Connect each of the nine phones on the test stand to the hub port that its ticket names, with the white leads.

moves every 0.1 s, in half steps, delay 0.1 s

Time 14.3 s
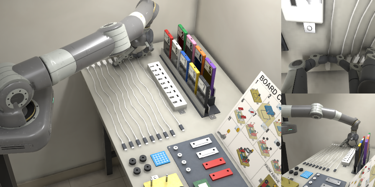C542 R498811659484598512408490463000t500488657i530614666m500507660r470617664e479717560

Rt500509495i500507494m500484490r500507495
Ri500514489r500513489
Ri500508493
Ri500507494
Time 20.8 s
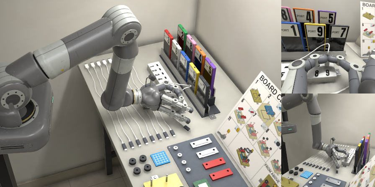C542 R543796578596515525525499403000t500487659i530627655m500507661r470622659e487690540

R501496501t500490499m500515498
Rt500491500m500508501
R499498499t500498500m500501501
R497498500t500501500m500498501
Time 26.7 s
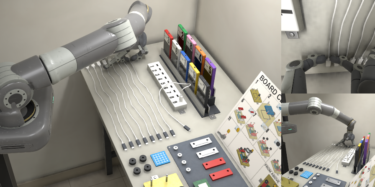C542 R490811653484598513407489465008t500483657i530625657m500514660r470621660e484709553

Rt500503501m500495500
Rt500503501m500495500
Rt500503500m500495500
R500502500t500504500m500495500
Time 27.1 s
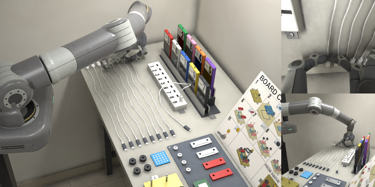C542 R490811653484598513407489465000t500486658i530625657m500509660r470621660e484708553

Rt500499500m500499500
Rt500507496i500498502m500487492r500502498
Rt500514491i500494505m500476483r500498501
R500500500t500520487i500491508m500469475r500495504
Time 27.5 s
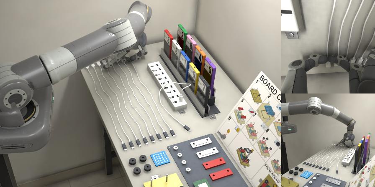C542 R490811653484598512407489465000t500487657i530624658m500507660r470620661e484708553

Ri500491507r500493505
Rt500518488i500492506m500471477r500494504
Rt500515490i500492506m500475482r500494504
Rt500513492i500505496m500478485r500507495
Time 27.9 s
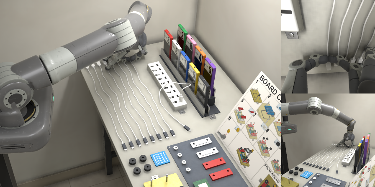C542 R490811653484598512407489465000t500489657i530614666m500507660r470608670e484709553

Ri500513489r500508495
Ri500511491
Ri500509492r500507495
Rr500510492
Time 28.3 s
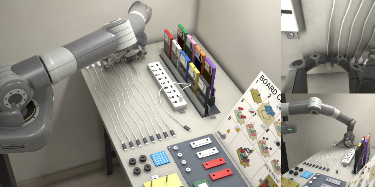C542 R490811653484598512407489465000t500489658i530624658m500507661r470613666e484709553

Rr500511491
Rr500509492
hold
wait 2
R503486497499498496500
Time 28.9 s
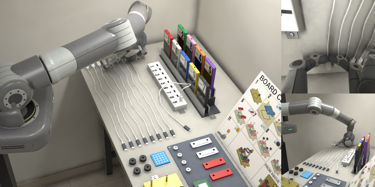C542 R490811653484598512407489465000t500489658i530624657m500507661r470624658e484708553

R506470492496494490500
R508462488494488481500
R511466485490482474500
R515468481487480471500
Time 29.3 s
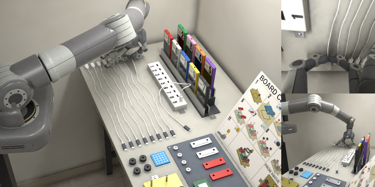C542 R492806651491599510408496460000t500488658i530624657m500507661r470624658e483702553

R520470474487480471500
R523470469487482471500
R524470464487482471500
R527470462487482471500
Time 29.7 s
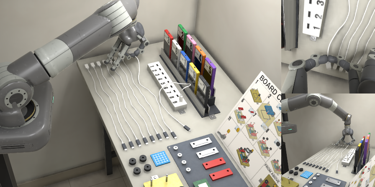C542 R496799645513599501416511446000t500488658i530624657m500507661r470624658e479692554

R529472458487482471500
R532474452486482472500e491462490
R535474449485482471500e491464487
R538476450485482471500
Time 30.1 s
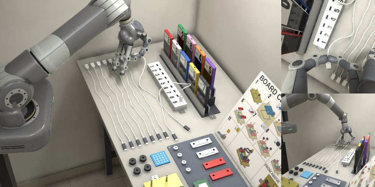C542 R503793636534594495429523434000t500488658i530624657m500507661r470624658e476681552

R538478447486480472500
R541478444486480472500
R544480441486482472500
R545482443486482472500e495474483
